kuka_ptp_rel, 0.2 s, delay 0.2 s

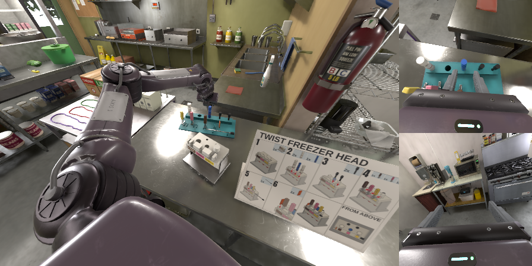R joints 159 7 52 133 77 -14 -13, 110 -655 452, 49 -83 -26, -87 -44 -24, 110. L joints 109 53 -120 73 -50 -13 -48, 696 465 179, 58 27 -77, 41 -91 -1, 38. Torso joints 786. Base. Head 40 44. Camera 117 54 611, 55 47 -69, 65 -76 0

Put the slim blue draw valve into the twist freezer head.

L: PTP_REL {A1 -2.17, A2 -1.16, A3 -0.12, A4 -2.51, A5 2.06, A6 0.56, A7 -0.27}
